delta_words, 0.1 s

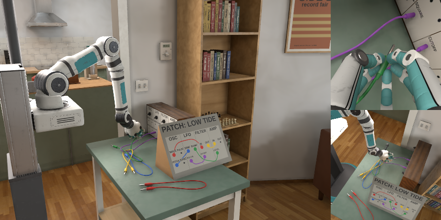R -179 635 1696, 28 68 68, 81 21 -55, 17, tips 0 -16 147, 15 -5 147, 10 13 147, -9 15 147, -16 -7 147. Base. Camera 735, 0 27 96, 100 1 0

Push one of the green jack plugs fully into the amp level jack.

R right 34 up 1 near 13 cw 10 tipright 1 close 15t500500500i499500500m500500500r499482492l509517492 B500500500
